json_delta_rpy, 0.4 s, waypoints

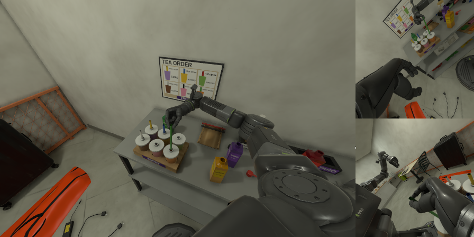R 405 -206 303, -78 59 -19, 61 80 0, 0, tips 15 36 125, 16 56 126, 6 44 65, -10 42 58, -22 41 52. L 350 313 379, 0 0 -100, -50 87 0, 37, tips 15 -20 124, 24 -73 125, 7 -73 125, -10 -40 66, -22 -39 60. Base. Head -30 40. Camera 67 -42 663, 66 -38 -65, -50 -87 0

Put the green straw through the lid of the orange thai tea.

{"right": {"position": {"x": 7.0, "y": 3.0, "z": -65.2}, "rotation": {"roll": -0.7, "pitch": 2.5, "yaw": 0.0}, "thumb": {"thumb_x": 0.9, "thumb_y": 8.4, "thumb_z": -2.4}, "index": {"index_x": 1.2, "index_y": -7.8, "index_z": -2.5}, "middle": {"middle_x": -0.1, "middle_y": -0.1, "middle_z": -0.3}, "ring": {"ring_x": -0.1, "ring_y": 0.1, "ring_z": -0.1}, "little": {"little_x": 0.4, "little_y": -0.4, "little_z": 0.2}}, "left": {"thumb": {"thumb_x": -0.1, "thumb_y": -0.2, "thumb_z": 0.0}, "index": {"index_x": 0.0, "index_y": 0.1, "index_z": 0.0}, "ring": {"ring_x": -0.1, "ring_y": 0.0, "ring_z": -0.4}, "little": {"little_x": 0.2, "little_y": 0.0, "little_z": 0.1}}, "base": {"forward": -0.1, "left": 0.0, "turn_left": 0.0}}
